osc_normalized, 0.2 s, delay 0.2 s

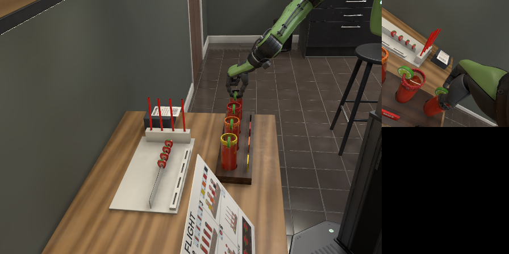R 322 -442 1004, 5 -7 -100, 80 -60 8, 9, tips 16 30 125, 16 64 126, 7 44 69, -11 41 63. Base. Camera 942 612 1644, -31 -78 -55, -91 41 -6

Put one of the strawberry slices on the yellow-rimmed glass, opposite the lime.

[-0.005, -0.004, 0.087, 0.009, -0.011, 0.000, 0.80, 0.000, 0.000, 0.000, 0.000, 0.000, 0.000, 0.000, 0.000, 0.006, 0.000, 0.000, 0.000, 0.000, 0.000, 0.000]
